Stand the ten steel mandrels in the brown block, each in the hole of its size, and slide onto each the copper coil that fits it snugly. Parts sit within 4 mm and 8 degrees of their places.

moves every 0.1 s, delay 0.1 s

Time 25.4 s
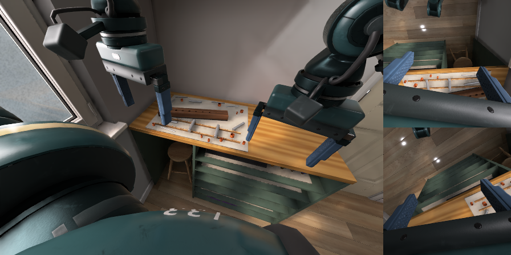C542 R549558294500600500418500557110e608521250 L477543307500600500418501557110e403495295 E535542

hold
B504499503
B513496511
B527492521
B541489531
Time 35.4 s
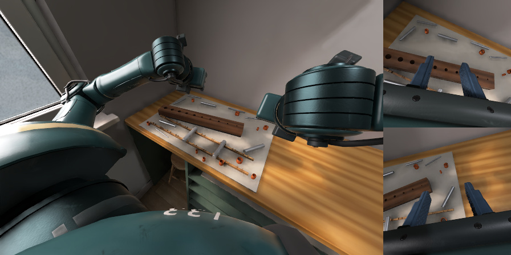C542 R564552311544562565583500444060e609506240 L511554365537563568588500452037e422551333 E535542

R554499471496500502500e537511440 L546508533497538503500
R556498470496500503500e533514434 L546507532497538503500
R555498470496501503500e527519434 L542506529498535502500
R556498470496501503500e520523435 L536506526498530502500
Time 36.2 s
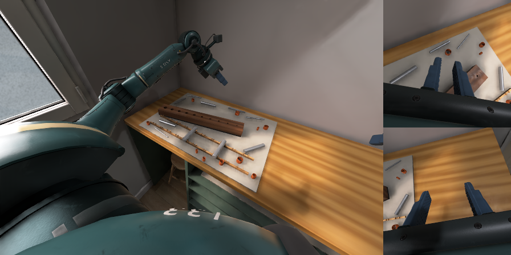C542 R607550288539571558583500444060e626520194 L540558386569571516523500403021e444553340 E535542

R553498472496500502500e495522459 L502501502500502500500
R546498475497500502500e494517468
R540499478497500501500e494512476
R528499484498500501500
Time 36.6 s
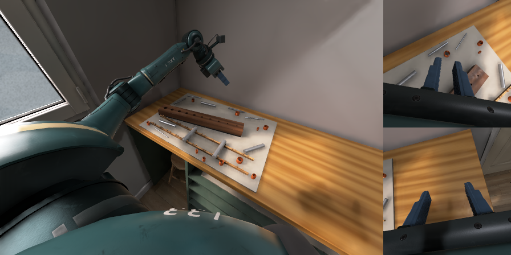C542 R631550275537575554582501443060e624531174 L542559387569571512518500402021e447553341 E535542

R519499490
R510499495499501500500 L500499500
hold
R500500500
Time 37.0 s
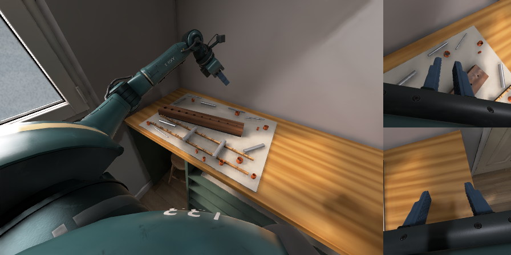C542 R638549271536577553582500443060e623532171 L542558387569571512518500402021e447552341 E535542

hold
hold
B499504495
B498510486
B498517474
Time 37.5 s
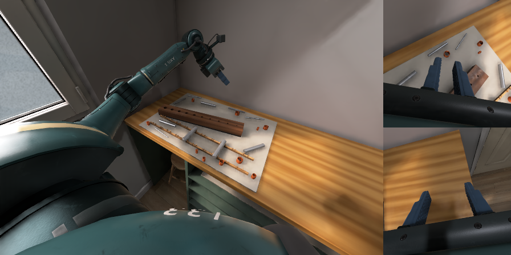C542 R638549271537577553582500443060e622532171 L542558387569571513518500402021e447552342 E535542

B497523465
B497528458
B497532452
B497535448
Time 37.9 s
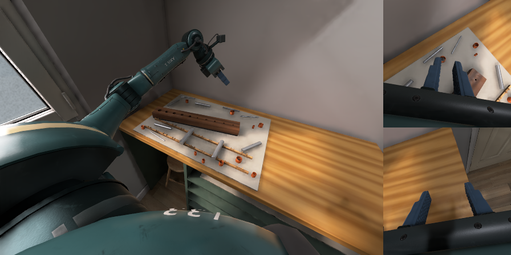C542 R638549271537577553582500443060e621532170 L542558387569571513518500402021e448552343 E535542

B496536446
B496536446
B497534448
B497531453
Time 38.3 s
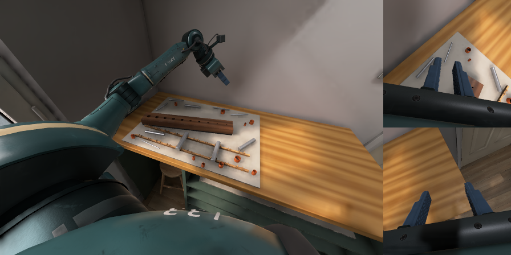C542 R638549271537577553582500443060e621532170 L542558387569571512518500402021e448552343 E535542

B498526461
B498520469
B498513479
B499506489
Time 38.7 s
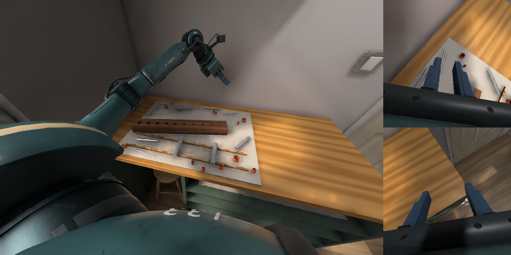C542 R638549271537577553582500443060e624532171 L542558387569571512518500402021e448552341 E535542

hold
hold
hold
R500500500
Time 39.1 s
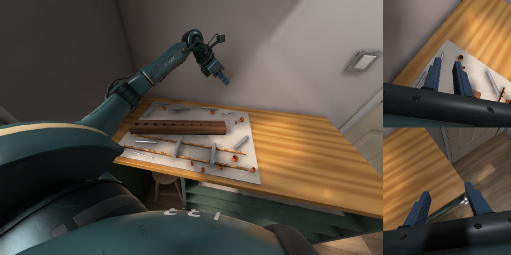C542 R638549271537577553582500443060e623532171 L542558387569571512518500402021e447552341 E535542

hold
hold
hold
L498512500
L495525500
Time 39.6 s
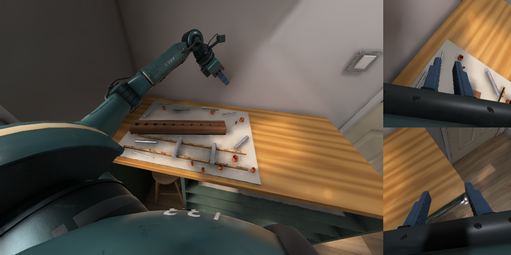C542 R638549271537577553582500443060e624532172 L542560387569571513518500402021e447553341 E535542

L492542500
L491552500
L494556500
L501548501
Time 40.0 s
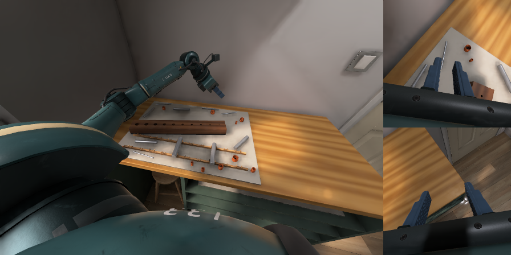C542 R638549271537577553582500443060e624532171 L539579387570571512518500402021e441562338 E535542

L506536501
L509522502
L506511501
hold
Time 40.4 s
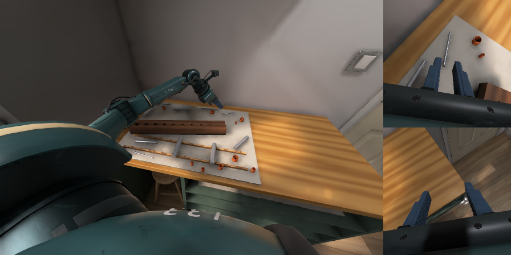C542 R638549271537577553582500443060e624532171 L541590387570571512518499402021e443566337 E535542

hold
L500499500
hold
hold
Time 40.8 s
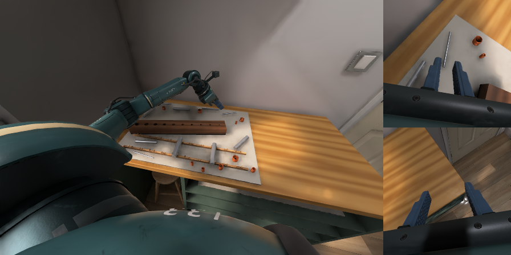C542 R638549271537577553582500443060e624532171 L541590387570571512518500402021e443566337 E535542

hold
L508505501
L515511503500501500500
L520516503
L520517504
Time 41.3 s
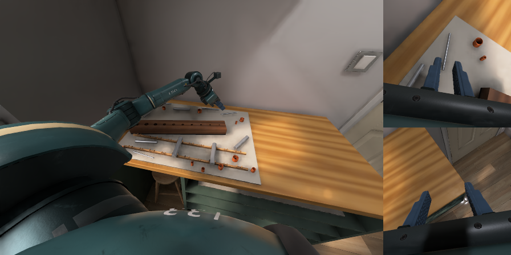C542 R638549271537577553582500443060e624532171 L545593388570571512517500401021e448567337 E535542

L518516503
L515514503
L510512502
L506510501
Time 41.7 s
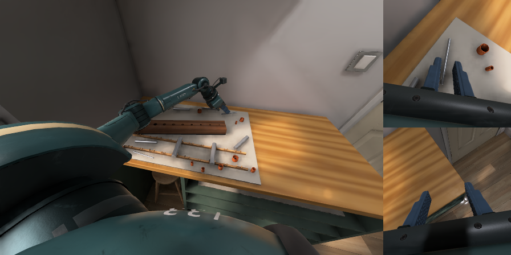C542 R638549271537577553582500443060e624532171 L553599389570571512517500401021e455569337 E535542

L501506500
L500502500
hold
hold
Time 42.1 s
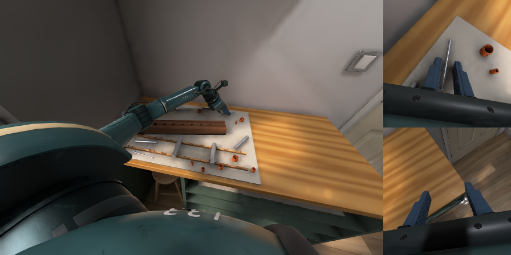C542 R638549271537577553582500443060e624532171 L553601389570571512517500401021e455570337 E535542

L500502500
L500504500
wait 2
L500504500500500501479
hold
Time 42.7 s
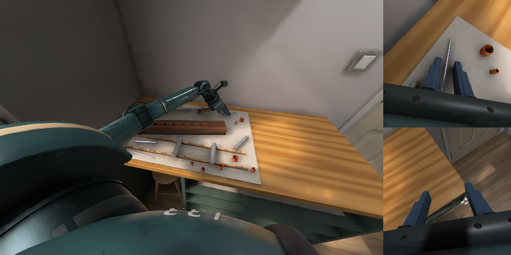C542 R638549271537577553582500443060e624532172 L553601390570570512517500401020e455570337 E535542

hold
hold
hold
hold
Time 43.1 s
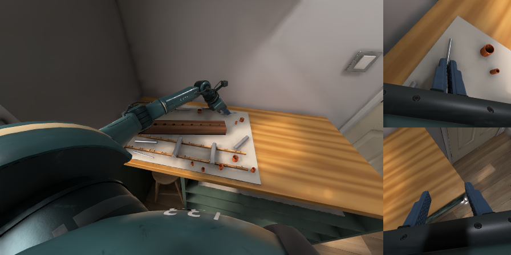C542 R638549271537577553582500443060e624532172 L553601390570570512517500401005e455570337 E535542

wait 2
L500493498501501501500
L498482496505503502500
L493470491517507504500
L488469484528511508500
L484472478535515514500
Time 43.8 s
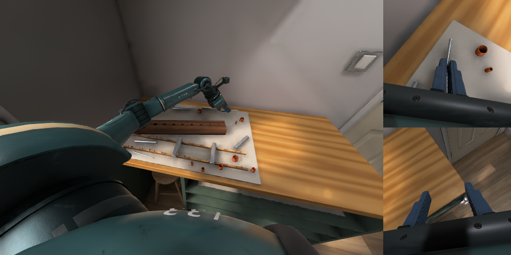C542 R638549271537577553582500443060e624532171 L551593387568571519510517402005e448566338 E535542

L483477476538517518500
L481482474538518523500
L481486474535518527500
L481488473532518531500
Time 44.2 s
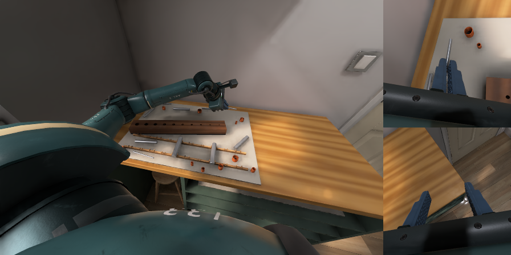C542 R638549271537577553582500443060e624532171 L545585378558571541482560422005e441561338 E535542

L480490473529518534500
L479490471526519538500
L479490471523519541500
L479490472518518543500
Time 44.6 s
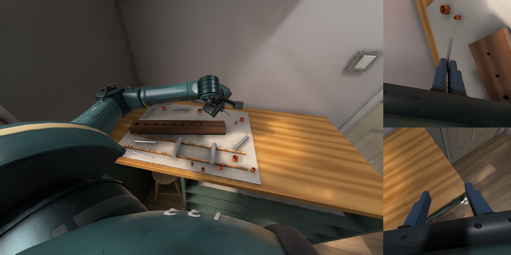C542 R638549271537577553582500443060e624532171 L535580365534571562429562467005e443552340 E535542

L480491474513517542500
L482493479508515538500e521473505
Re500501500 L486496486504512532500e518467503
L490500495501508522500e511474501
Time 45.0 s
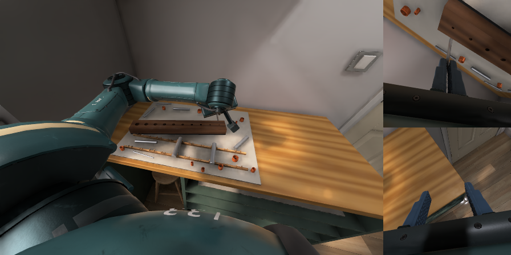C542 R638549271537577553582500443060e624531172 L527577356510570570402517496005e451541342 E535542

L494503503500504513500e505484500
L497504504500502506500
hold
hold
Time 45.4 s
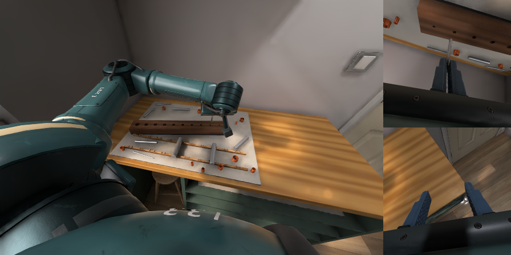C542 R638549271537577553582500443060e624532171 L524578356501571571400500502005e452538342 E535542

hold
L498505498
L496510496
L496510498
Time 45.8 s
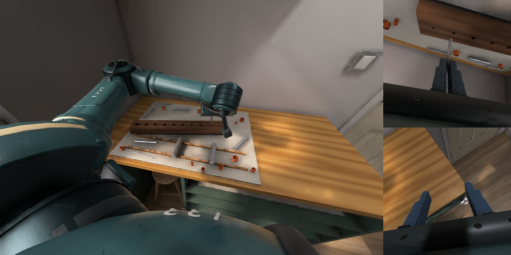C542 R638549271537577553582500443060e624532171 L524580355502571571400500502005e452538342 E535542

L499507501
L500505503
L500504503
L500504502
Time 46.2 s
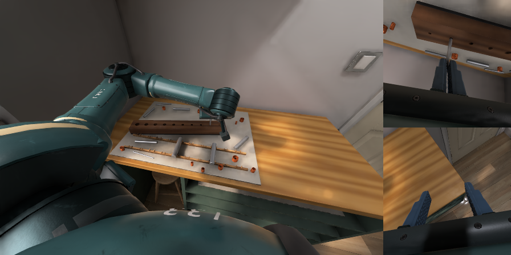C542 R638549271537577553582500443060e624532171 L523582356501571571400500502005e451539342 E535542

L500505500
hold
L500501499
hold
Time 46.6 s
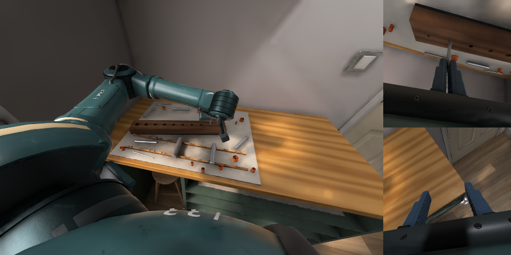C542 R638549271537577553582500443060e624532171 L523584356502571571400500502005e451540342 E535542

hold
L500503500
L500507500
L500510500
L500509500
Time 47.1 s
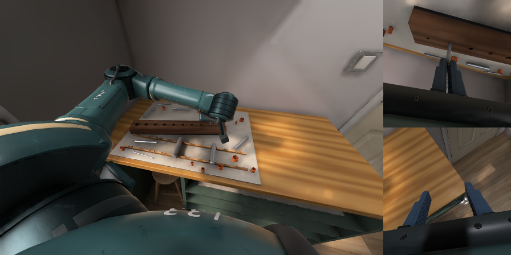C542 R638549271537577553582500443060e624532171 L523585356502571571400500502005e451541342 E535542

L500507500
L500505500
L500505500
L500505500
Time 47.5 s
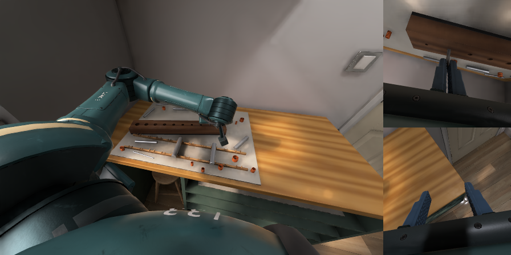C542 R638549271537577553582500443060e624532171 L523589356502571571400500502005e451542342 E535542

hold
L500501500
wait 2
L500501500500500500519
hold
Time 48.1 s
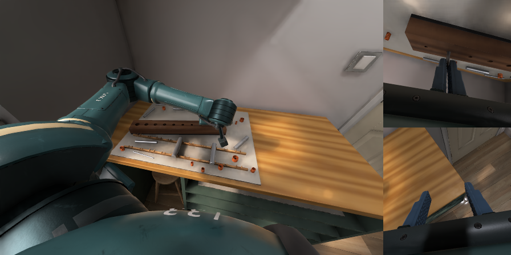C542 R638549271537577553582500443060e624532171 L523589356502570571400500502006e451543342 E535542

hold
hold
hold
hold
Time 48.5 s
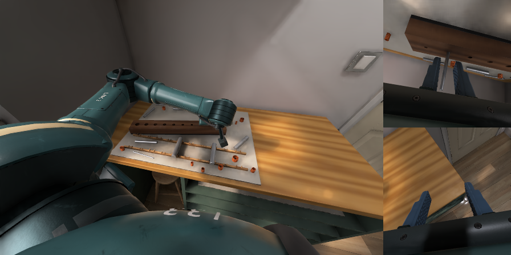C542 R638549271537577553582500443060e624532171 L523590356502571571400500502024e451543342 E535542

L499495496
L499486489500499498500
L499478489499498491500
L498473495498496482500
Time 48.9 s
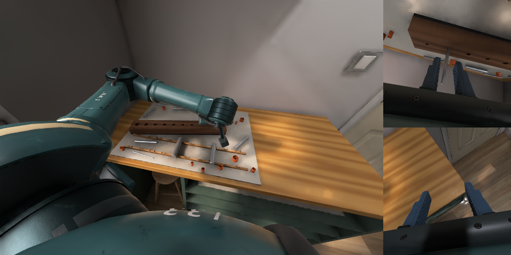C542 R638549271537577553582500443060e623532171 L523585353504571571400505501024e450541342 E535542

L496475508495493473500
L494480522491490465500
L493487533487489462500
L493491538483489462500
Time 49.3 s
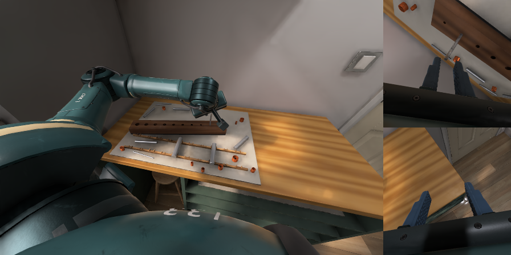C542 R638549271537577553582500443060e624532171 L521576358525572565410542488024e437542340 E535542

L493494538479490465500
L493497537476490468500
L492500537472490471500
L492504535470490475500
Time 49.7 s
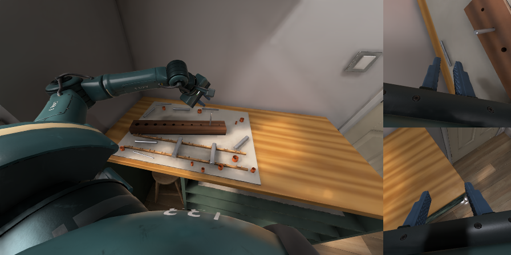C542 R638549271537577553582500443060e624532171 L518575376554572544446569452024e417545331 E535542

L492507535467489478500
L492511533465490482500
L492515533464490486500
L493519532463490490500
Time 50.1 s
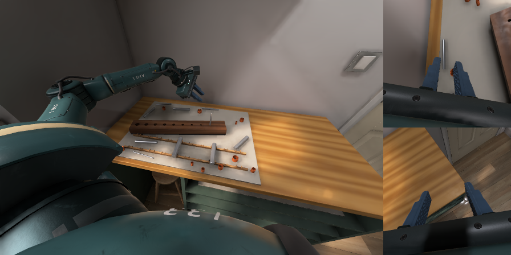C542 R638549271537577553582500443060e624532171 L515579390568571518473547416024e420548332 E535542

L495521529465491494500
L498522525469492498500
L501521518477494500500
L505518510486496501500
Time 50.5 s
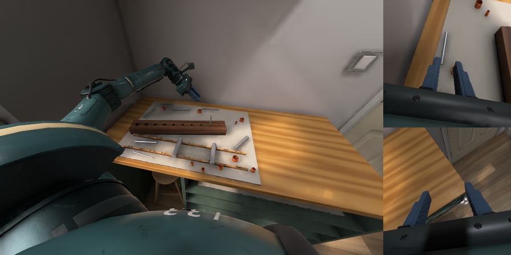C542 R638549271537577553582500443060e624532171 L514586400571571495484509402024e433551338 E535542

L505513505493498501500
hold
hold
hold
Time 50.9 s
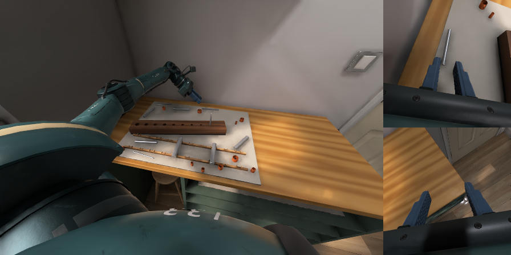C542 R638549271537577553582500443060e624532171 L516591402570570490486500401024e442552340 E535542

hold
L507506500
L513511499
L518516498
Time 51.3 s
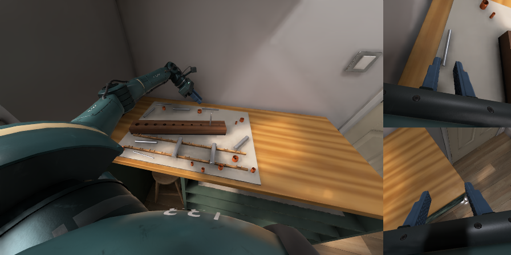C542 R638549271537577553582500443060e624532171 L517592402570571490486500401024e443553340 E535542

L518517498
L518517498
L514515498
L509512499
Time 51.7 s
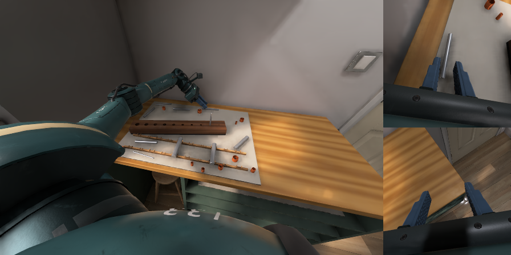C542 R638549271537577553582500443060e624532171 L525600401570571490486500401024e449556341 E535542

L505510500
L502507500
hold
hold
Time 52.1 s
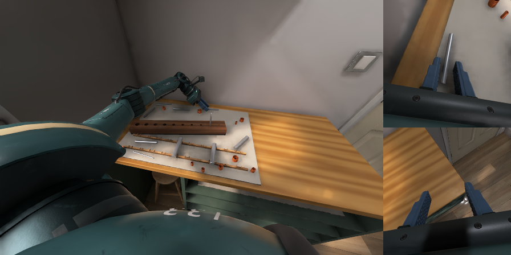C542 R638549271537577553582500443060e624532172 L527602401570570490486500401024e451557341 E535542

L500502499500500501476
hold
hold
hold
hold
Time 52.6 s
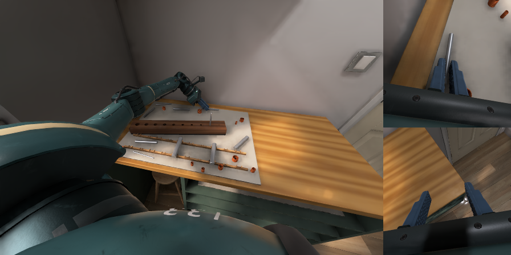C542 R638549271537577553582500443060e624532172 L527602400570571490486500401008e450557341 E535542

hold
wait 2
L499490499502500500500
L498480496506501500500e479489500
L496474491514504499500
